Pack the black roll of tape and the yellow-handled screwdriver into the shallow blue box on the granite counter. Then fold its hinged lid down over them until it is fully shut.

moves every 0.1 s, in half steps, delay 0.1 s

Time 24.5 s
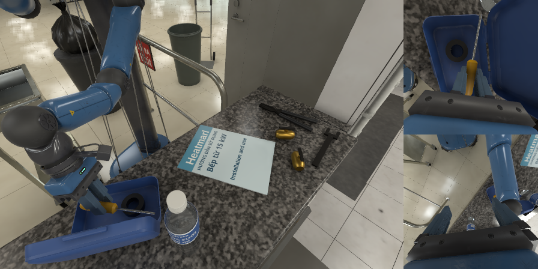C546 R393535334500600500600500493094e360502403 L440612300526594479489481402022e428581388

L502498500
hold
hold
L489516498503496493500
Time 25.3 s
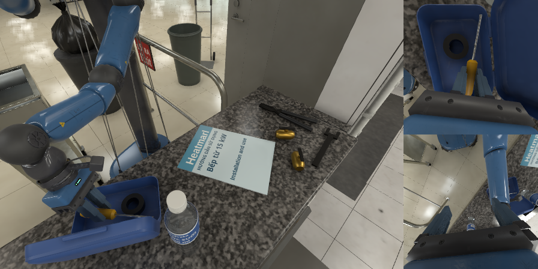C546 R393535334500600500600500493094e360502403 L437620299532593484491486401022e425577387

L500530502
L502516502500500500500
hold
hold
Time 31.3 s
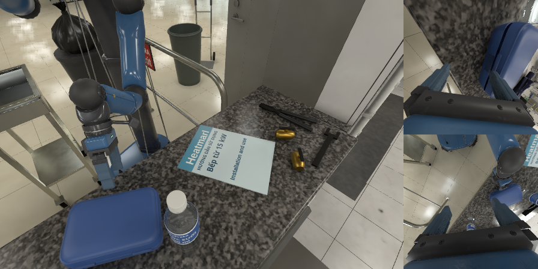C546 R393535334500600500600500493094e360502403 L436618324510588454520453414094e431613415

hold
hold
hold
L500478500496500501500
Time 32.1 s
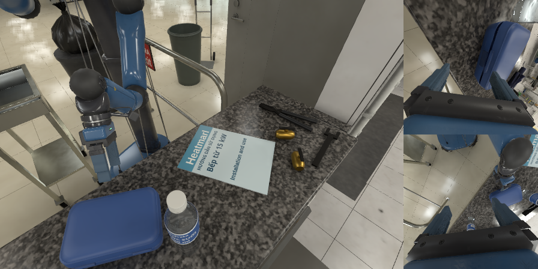C546 R393535334500600500600500493094e360502403 L436610325508585448520447418094e432613415

L495454552483502505500
L496456556483502507500
L497466549483504507500
L498482531489502504500
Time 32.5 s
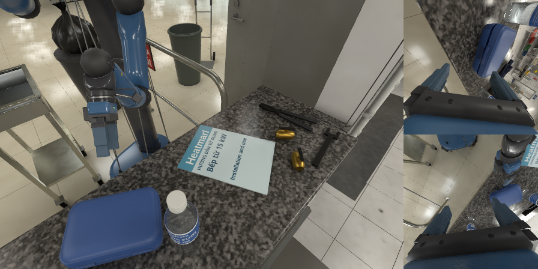C546 R393535335500600500600500493094e360502403 L435601335503577436521437425094e433617421

hold
hold
hold
hold
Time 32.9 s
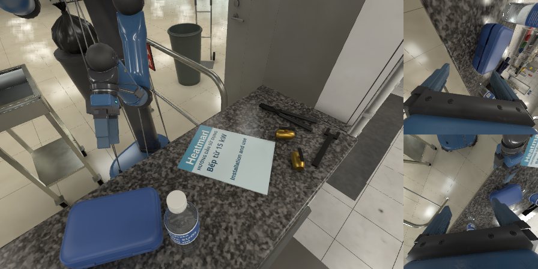C546 R393535334500600500600500493094e360502403 L435599338502575434522435427094e433619424

hold
L509508472508500497500
L517518440515500495500
L522526421519498494500
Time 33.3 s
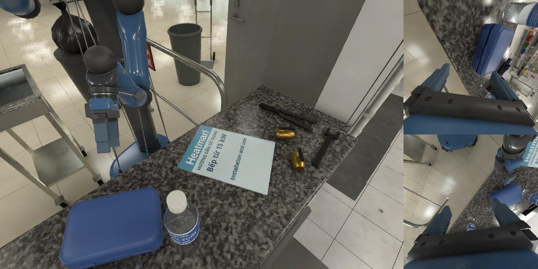C546 R393535335500600500600500493094e360502403 L436601333503578437521438424094e433618422

L525528412519498494500
L526528412521498492500
L526528418521498492500
L518530442518498497500
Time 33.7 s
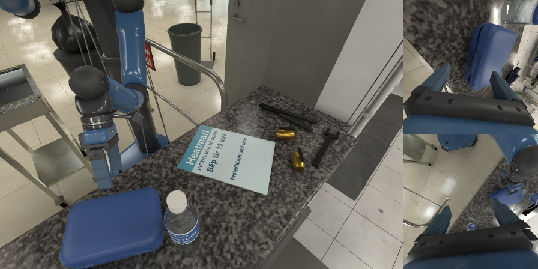C546 R393536334500600500600500493094e360502403 L442607314508586450519450416094e435607408

L509532472516498499500
L502528500510498500500
L497520517504500499500
L495516525502500500500
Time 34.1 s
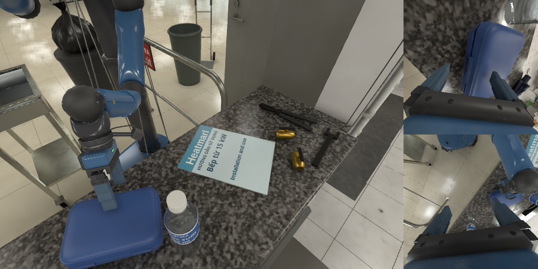C546 R393535334500600500600500493094e360502403 L443614309509591459520459411094e435600401

L496512523
L497518517
L498524509
L499520504
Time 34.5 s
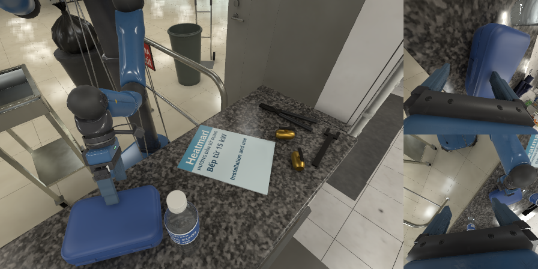C546 R393535335500600500600500493094e360502403 L443616313509590458519457412094e435604405

hold
L499518504
hold
L499514504
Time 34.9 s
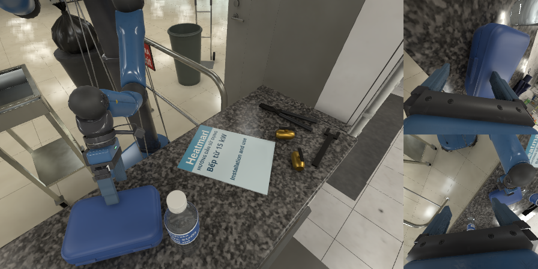C546 R393535335500600500600500493094e360502403 L443616313510590457519456412094e434605406

L499496504505502503500
L499476504498502502500
L499458506490502502500
L497452515484502503500
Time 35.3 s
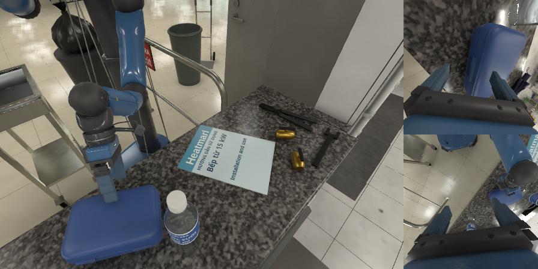C546 R393536334500600500600500493094e360502403 L443613313508589455519454413094e435605406

L496448535483500505500
L495446552482500503500
L496452554482502503500
L496462545482502503500
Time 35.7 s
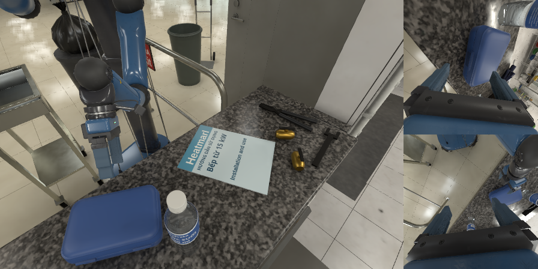C546 R393535335500600500600500493094e360502403 L442601322506582443519443420094e435609410

L499478527488502502500
L499494508496500501500
hold
L498500498
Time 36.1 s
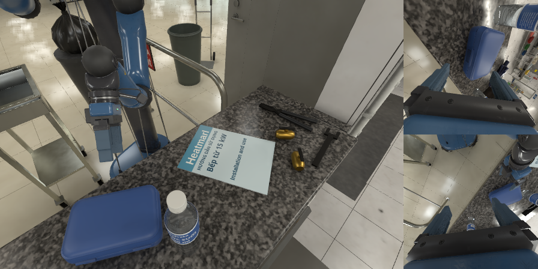C546 R393535335500600500600500493094e360502403 L441598327504578437520438424094e436613415

hold
hold
hold
hold
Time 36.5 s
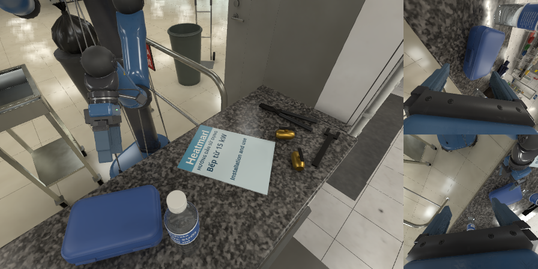C546 R393535334500600500600500493094e360502403 L441598326504578438520438424094e435613415

hold
hold
hold
hold
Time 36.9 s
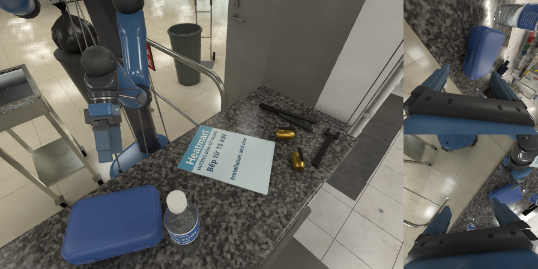C546 R393535334500600500600500493094e360502403 L441598326504578438520438424094e435613415

hold
hold
hold
hold
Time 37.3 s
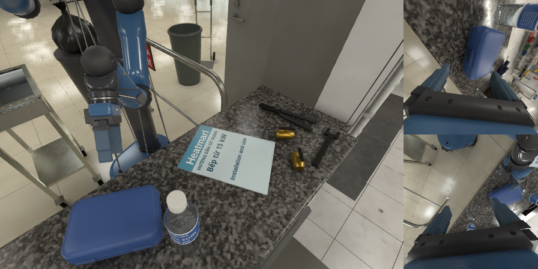C546 R393535334500600500600500493094e360502403 L441598326504578438520438424094e435613415

hold
hold
hold
hold
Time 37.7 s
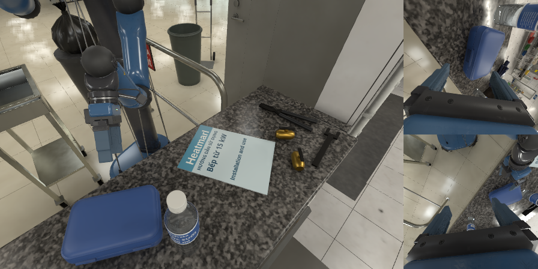C546 R393535334500600500600500493094e360502403 L441598326504578438520438424094e435613415

done
